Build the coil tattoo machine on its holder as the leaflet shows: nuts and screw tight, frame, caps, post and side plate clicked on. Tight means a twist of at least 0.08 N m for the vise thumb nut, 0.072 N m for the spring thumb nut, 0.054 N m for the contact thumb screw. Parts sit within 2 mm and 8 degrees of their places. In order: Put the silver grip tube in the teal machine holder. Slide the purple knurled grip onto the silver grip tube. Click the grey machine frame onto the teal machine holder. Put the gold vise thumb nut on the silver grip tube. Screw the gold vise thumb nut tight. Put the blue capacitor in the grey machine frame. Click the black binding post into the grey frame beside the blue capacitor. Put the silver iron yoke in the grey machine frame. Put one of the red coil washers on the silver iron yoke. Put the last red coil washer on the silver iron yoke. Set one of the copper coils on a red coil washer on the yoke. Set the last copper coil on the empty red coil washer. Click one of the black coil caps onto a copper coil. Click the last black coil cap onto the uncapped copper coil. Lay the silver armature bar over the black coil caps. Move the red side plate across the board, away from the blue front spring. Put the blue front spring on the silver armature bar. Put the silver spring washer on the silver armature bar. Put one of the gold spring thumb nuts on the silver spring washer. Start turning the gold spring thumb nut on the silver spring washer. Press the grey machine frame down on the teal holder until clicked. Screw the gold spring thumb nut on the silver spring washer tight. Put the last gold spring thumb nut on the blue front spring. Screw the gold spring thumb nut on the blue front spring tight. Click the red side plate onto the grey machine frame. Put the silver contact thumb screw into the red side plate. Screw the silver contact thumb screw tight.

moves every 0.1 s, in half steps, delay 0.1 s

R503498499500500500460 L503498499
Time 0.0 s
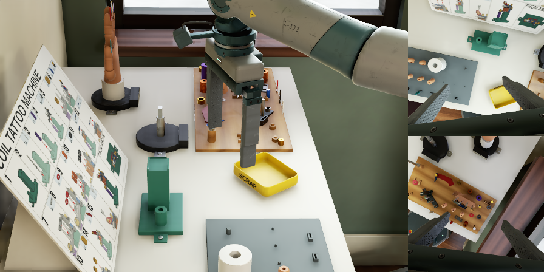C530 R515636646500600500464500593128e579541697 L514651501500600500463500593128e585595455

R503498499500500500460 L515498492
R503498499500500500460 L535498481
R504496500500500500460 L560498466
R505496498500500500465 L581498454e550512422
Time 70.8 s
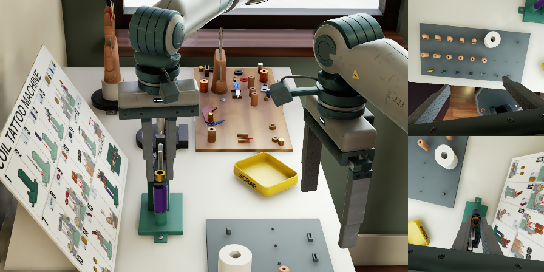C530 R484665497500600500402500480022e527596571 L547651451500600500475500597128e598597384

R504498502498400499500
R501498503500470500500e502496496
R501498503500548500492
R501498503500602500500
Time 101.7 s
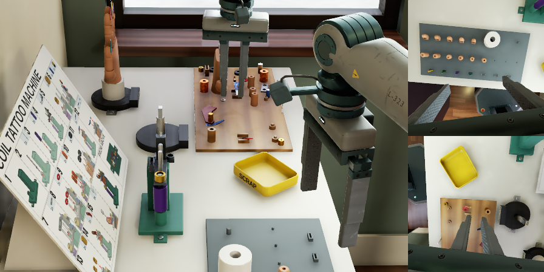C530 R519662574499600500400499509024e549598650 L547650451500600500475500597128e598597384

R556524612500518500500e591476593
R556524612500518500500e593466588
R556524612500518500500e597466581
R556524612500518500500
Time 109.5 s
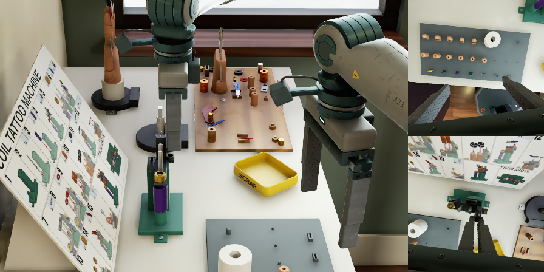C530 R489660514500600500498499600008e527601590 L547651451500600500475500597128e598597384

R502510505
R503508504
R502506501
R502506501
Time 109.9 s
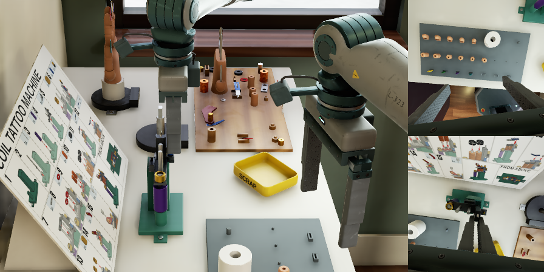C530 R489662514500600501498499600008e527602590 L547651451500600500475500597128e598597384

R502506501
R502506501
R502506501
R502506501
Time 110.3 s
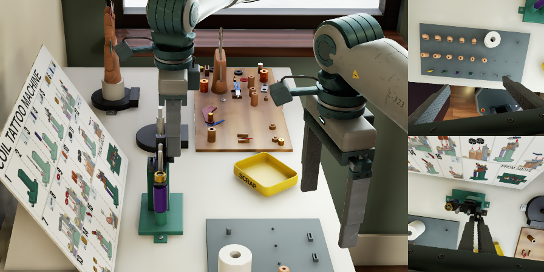C530 R489663514500600500498500600008e527602590 L547651451500600500475500597128e598597384

hold
R503502504
hold
hold
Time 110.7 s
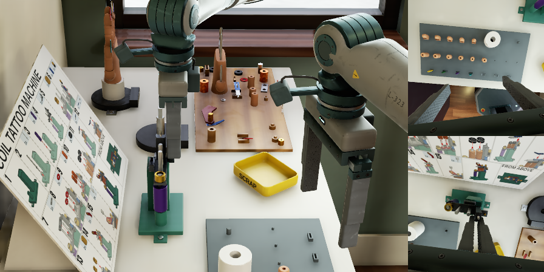C530 R489664514500600500498500600008e528603590 L547651451500600500475500597128e598597384

R501500503500500500510
R502500501500500500509
hold
hold
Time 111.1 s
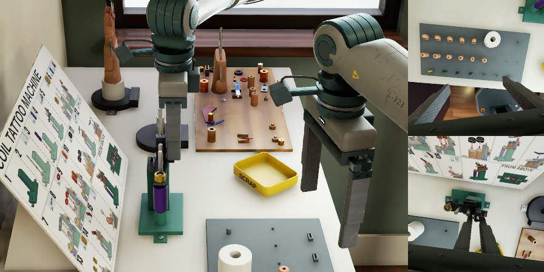C530 R489664514500600500498500600017e528603590 L547651451500600500475500597128e598597384

R513492501
R530484503
R546478510
R553480523
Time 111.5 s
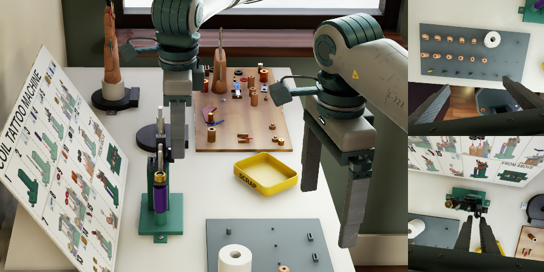C530 R492663514500600500498500600017e528603591 L547651451500600500475500597128e598597384

R548488540501504498500
R528498562501512498500
R514506584499520497500
R503510607498524499500e520504593
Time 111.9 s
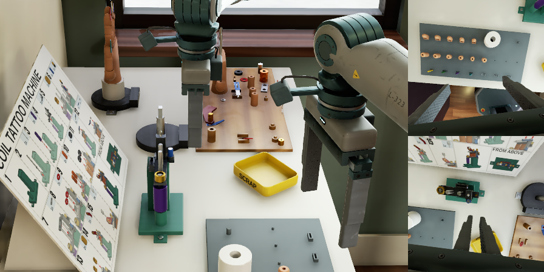C530 R499661522500600501502499600017e529604599 L547651451500600500475500597128e598597384

R499512623500526500500
R501512631500526500500
R500512632501526498500
R500512632501526498500
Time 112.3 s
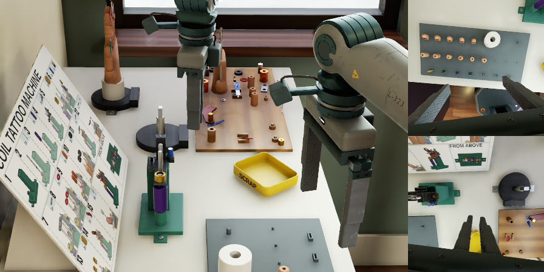C530 R499663543499600500518500598017e534605618 L547651451500600500475500597128e598597384

R499514630501526498500
R499512630500526500500
R501514631500526500500e551488593
R501512631500526500500
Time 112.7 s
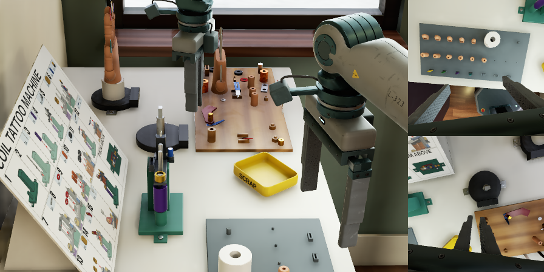C530 R498666567500600500534500594017e542605636 L547651451500600500475500597128e598597384

R501512631500526500500
R499512630502528501500
R501512631502528501500
R501512631500526500500
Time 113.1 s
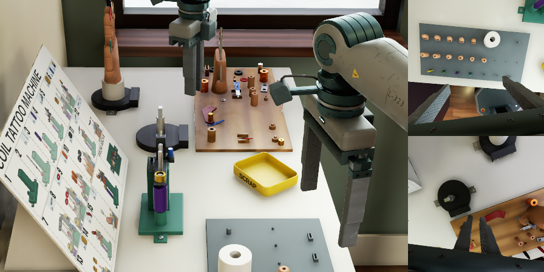C530 R498669590500600500549500587017e553602653 L547650451500600500475500597128e598597384

R499512630500526500500
R499512630500526500500
R499512630502526501500e547476546
R499512630502526501500e548472544
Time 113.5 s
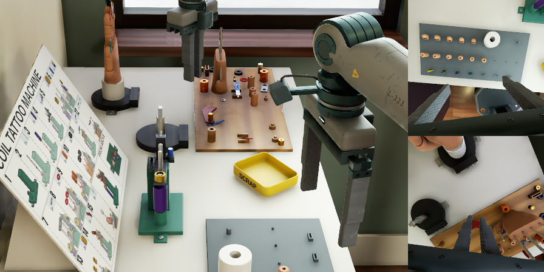C530 R497671613500600500563500578017e563599664 L547650451500600500475500597128e598597384

R502512623502528501508
R505510613500530500500
R519512602500530500500
R543516597500526500500
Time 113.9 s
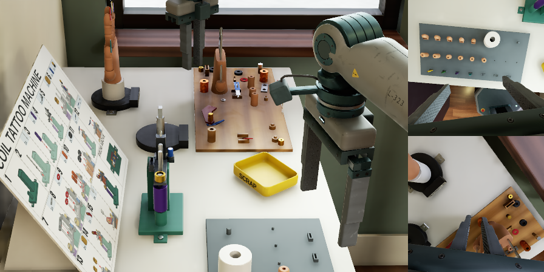C530 R497674635500600500575500566025e572594672 L547650451500600500475500597128e598597384

R567522587502522501500
R587522569502522501500
R582526547502518501500
R560534528500512500500
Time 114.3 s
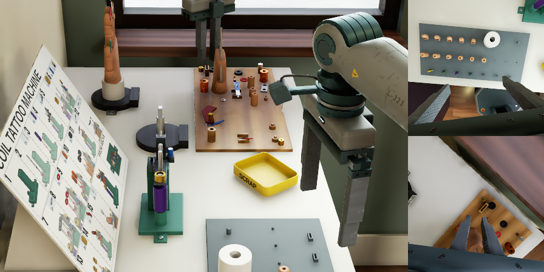C530 R509678650500600500584500554025e583589680 L547650451500600500475500597128e598597384

R533532513
R514520504
hold
hold
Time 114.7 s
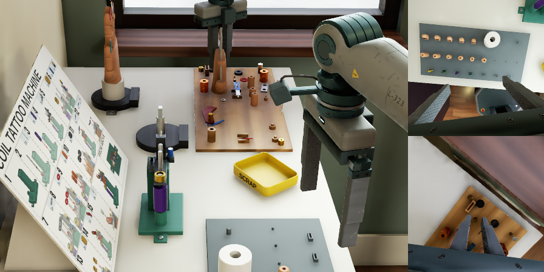C530 R514684653500600500586500551025e589587683 L547651451500600500475500597128e598597384

hold
hold
hold
R501506498
R502514496
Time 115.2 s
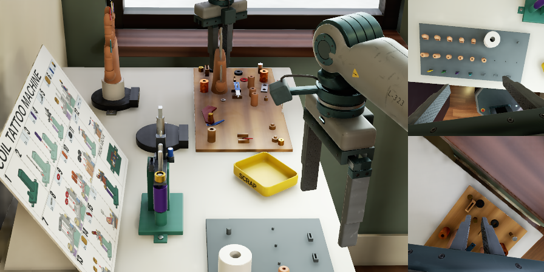C530 R514683653500600500586500551025e589587683 L547650451500600500475500597128e598597384

R502520496
R502518496
R503516499
R503512499
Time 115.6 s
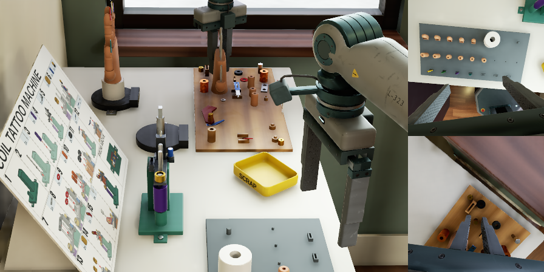C530 R514687652500600500586500551025e588588682 L547650451500600500475500597128e598597384

hold
R503502499
hold
R503498499500498500475
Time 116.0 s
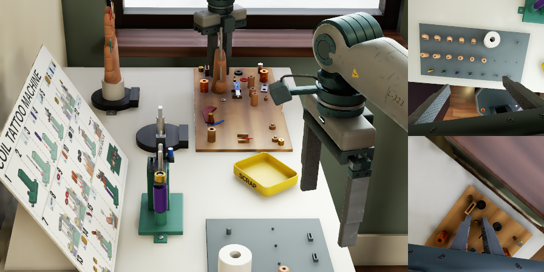C530 R514689652500600500586500551025e588589682 L547650451500600500475500597128e598597384

hold
hold
hold
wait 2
R495480496500502500500
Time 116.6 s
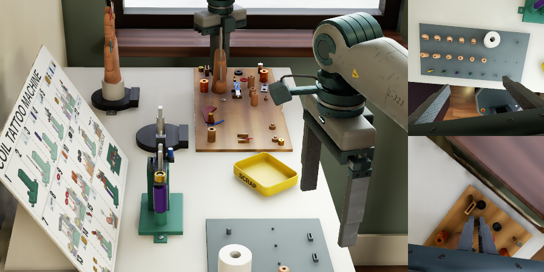C530 R514689652500600500585500552011e588589682 L547650451500600500475500597128e598597384

R489462490
R469442481502506501500
R454430467502508501500
R439422447500510500500
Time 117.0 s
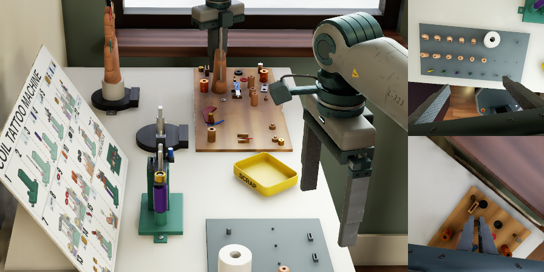C530 R512684651500600500586500551011e587588681 L547650451500600500475500597128e598597384

R436424428500510500500
R447436406500514500500e430522456
R462454387500516500500e431520454
R475468374500516500500
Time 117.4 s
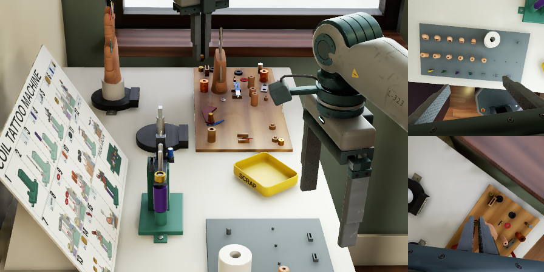C530 R501671640500600500590500544011e577592676 L547651451500600500475500597128e598597384

R482476368500514500500
R483480366500514500500
R483482366500514500500
R485484367500514500500
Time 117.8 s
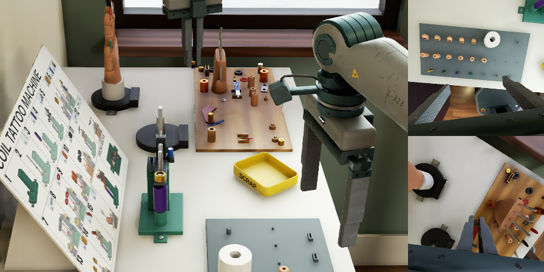C530 R496666617501600500593499536011e565596667 L547650451500600500475500597128e598597384

R485482367499512502500
R485482367499512502500
R485482367499514502500
R485482367500514500500e431514403
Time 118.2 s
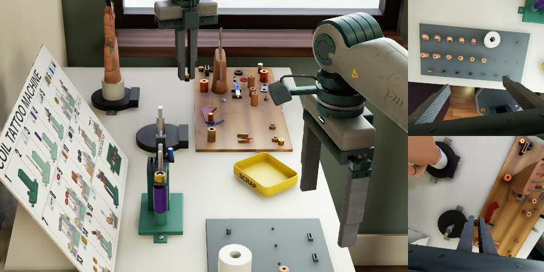C530 R493664593500600500596500528011e553601654 L547651451500600500475500597128e598597384

R485482367500514500500e433510398
R483482366500512500500e436506392
R483482366499512502500
R485482367499514502500
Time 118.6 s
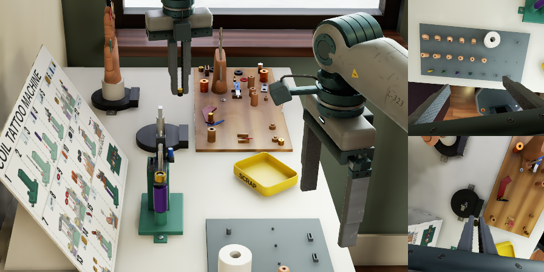C530 R490661570501600500598499520011e542603637 L547650451500600500475500597128e598597384

R485482367499514502500
R484482369499514502500
R484482369499512502500
R484484373499512502500e466488376
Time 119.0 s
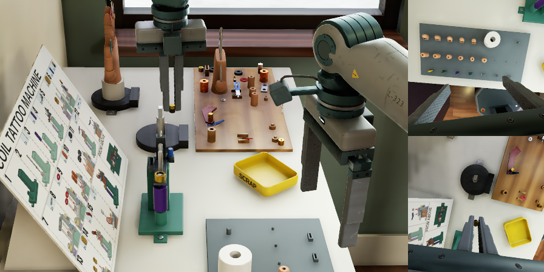C530 R487658546501600500599499511011e533604616 L547651451500600500475500597128e598597384

R487484381499512502500
R490486403499510502500
R493488426499508502500
R497492459
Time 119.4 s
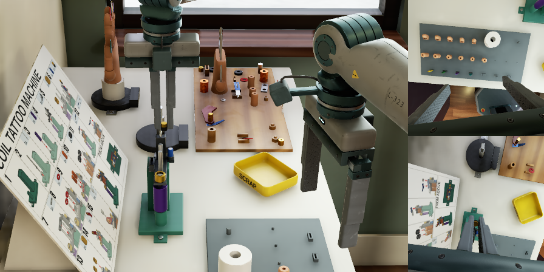C530 R484656524501600500600499504011e528602596 L547651451500600500475500597128e598597384

hold
R501498498
hold
hold
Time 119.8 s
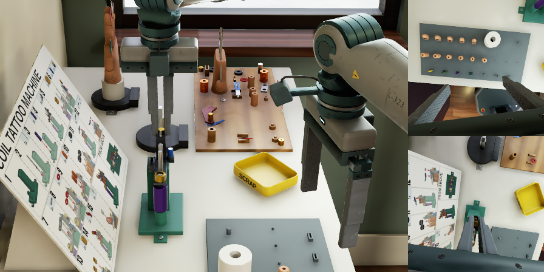C530 R483655519500600500600500502011e527602591 L547651451500600500475500597128e598597384

hold
hold
R503498504
hold
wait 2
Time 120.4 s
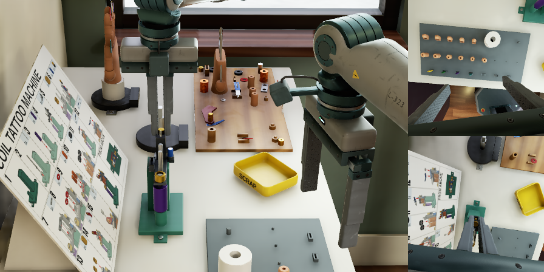C530 R483655519500600500600500502011e527602591 L547651451500600500475500597128e598597384

hold
R501500503
R501504503
R503508504
R503510504
R502510501
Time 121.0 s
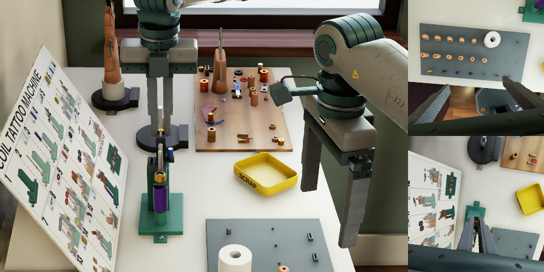C530 R483656519500600500600500502011e528602591 L547651451500600500475500597128e598597384

R502508501
R502506501
R502506501
R502506501
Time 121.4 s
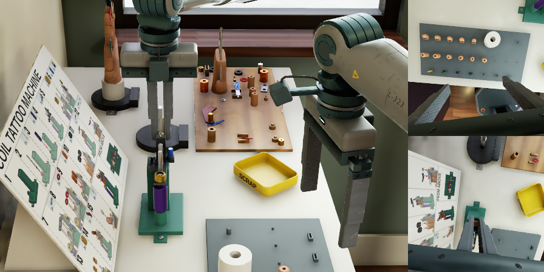C530 R483658519500600500600500502011e528603591 L547651451500600500475500597128e598597384

R504508502
R504506502
R502506501
hold
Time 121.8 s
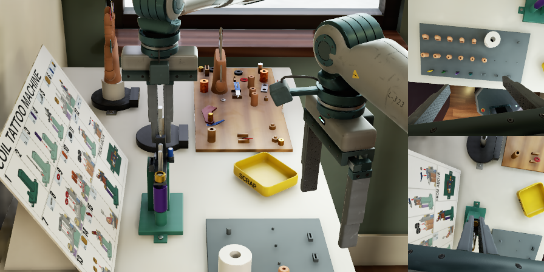C530 R483659519500600500600500502011e528604592 L547651451500600500475500597128e598597384

R502498501
hold
hold
hold
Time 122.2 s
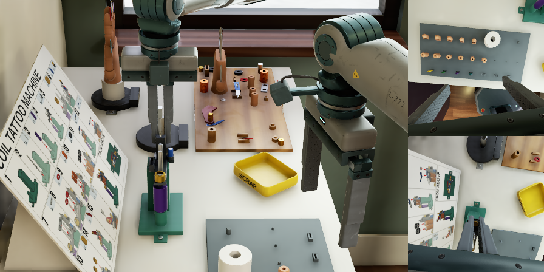C530 R483659519500600500600500502011e528604591 L547651451500600500475500597128e598597384

R503498504
hold
R503500504
R501504503
R502510501
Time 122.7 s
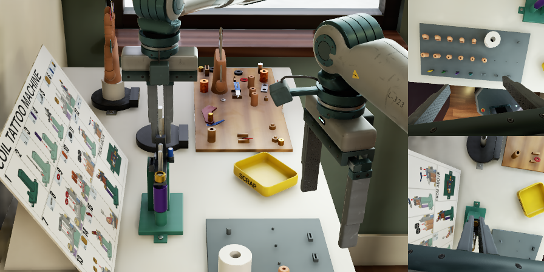C530 R483660519500600500600500502011e528604592 L547651451500600500475500597128e598597384

R502516501
R502520501
R502522501
R504518502
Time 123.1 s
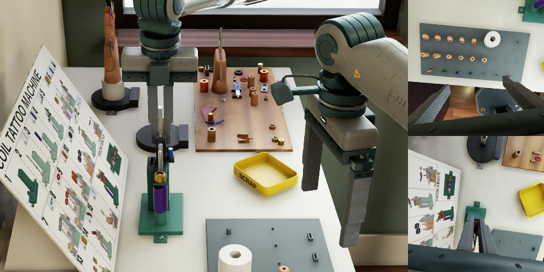C530 R483660519500600499600500502011e528604591 L547650451500600500475500597128e598597384

R504514502
R504510502
R504506502
R504502502501500498500
R504498502
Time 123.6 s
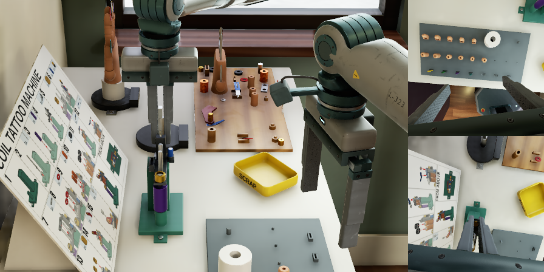C530 R483660519500600500600500502011e528605591 L547651451500600500475500597128e598597385

R504494502
hold
hold
hold
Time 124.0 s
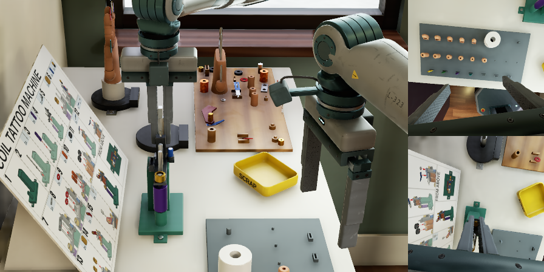C530 R483660519500600500600500502011e528605591 L547651451500600500475500597128e598597384

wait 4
R504498502500500500500
hold
hold
hold
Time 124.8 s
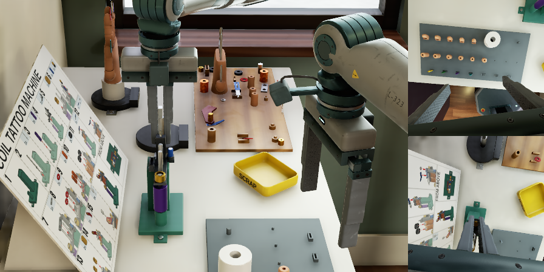C530 R483660519500600500600500502011e528605591 L547650451500600500475500597128e598597384

R502498501500500500500
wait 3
R502498501500500500510
R502498501500500500509
R503498504
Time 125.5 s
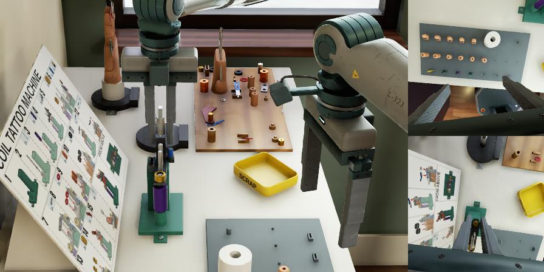C530 R483660519500600500600500502020e528605591 L547651451500600500475500597128e598597384

R503488517
R504478535501500498500
R505476555
R509482566
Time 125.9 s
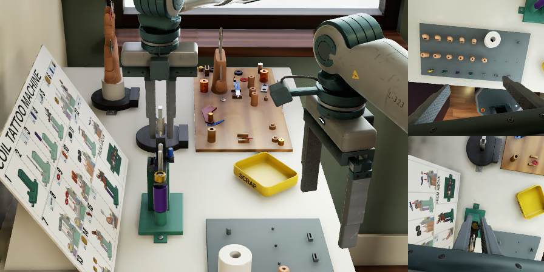C530 R483658523500600500600500502020e528604593 L547651451500600500475500597128e598597384

R515492567500486500500
R520500560500468500500
R535508567500444500500
R548516582500428500500
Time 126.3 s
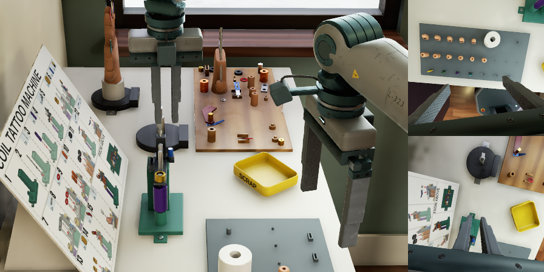C530 R486657534500600500599500514020e530604604 L547651451500600500475500597128e598597384

R558520598501418498500e532500606
R561520606501414498500
R563522607501412498500
R563524605501412498500
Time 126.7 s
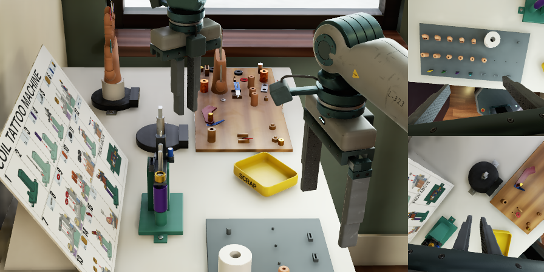C530 R495660551499600500580500560020e535604622 L547650451500600500475500597128e598597384

R562522602501412498500
R562522602501414498500
R562520604501414498500
R562522604501414498500
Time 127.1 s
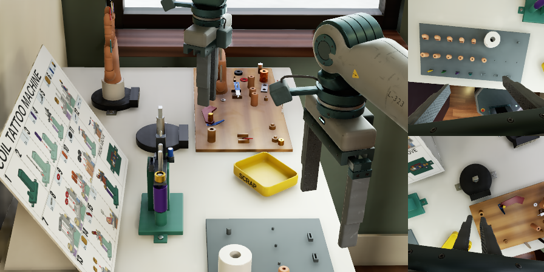C530 R506665569499600500538500593020e545604642 L547651451500600500475500597128e598597384

R562520604501412498500
R562522604501412498500
R562520604501412498500
R562522602500412500500
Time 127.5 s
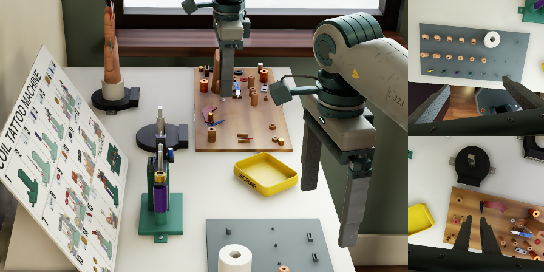C530 R517669588500600500484500599020e558600659 L547650451500600500475500597128e598597384

R562520602500412500500
R562522602500412500500
R562520602501412498500
R562520602501412498500
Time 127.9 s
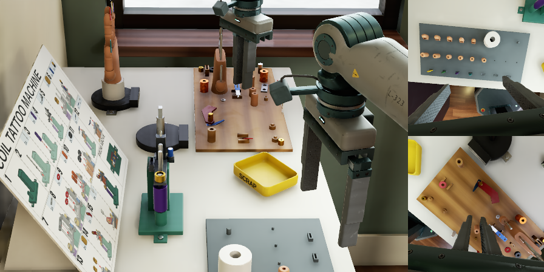C530 R527673607499600500435500576020e574593674 L547650451500600500475500597128e598597384

R559520596500414500500
R553518589500414500500
R546524577502426501500
R538532564502444501500
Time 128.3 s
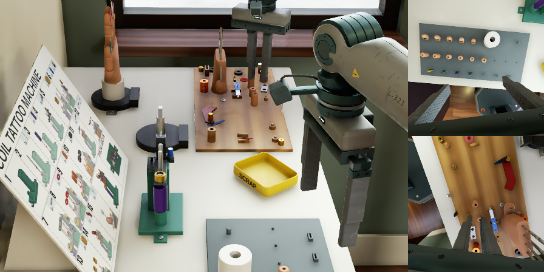C530 R537677624500600499406500533020e590584683 L547650451500600500475500597128e598597384

R528542544500468500500
R517546526500486500500
R509534509
hold
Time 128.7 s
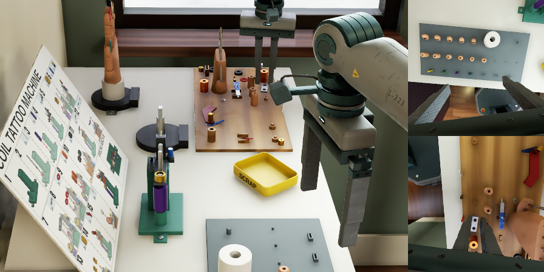C530 R541685631500600500401500514020e596580686 L547650451500600500475500597128e598597384

hold
R503498499
hold
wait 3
R502496496
